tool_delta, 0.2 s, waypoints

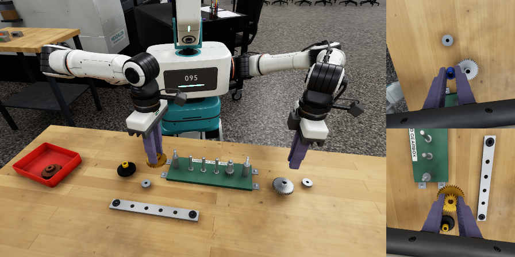R -118 449 455, -1 100 0, -32 0 -95, 25. L 280 471 444, 0 100 0, -17 0 -98, 18. Base. Camera 568, -1 61 79, 100 2 0

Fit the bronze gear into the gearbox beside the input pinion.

R545477492500501504475 L500500500500500500482 B500500500
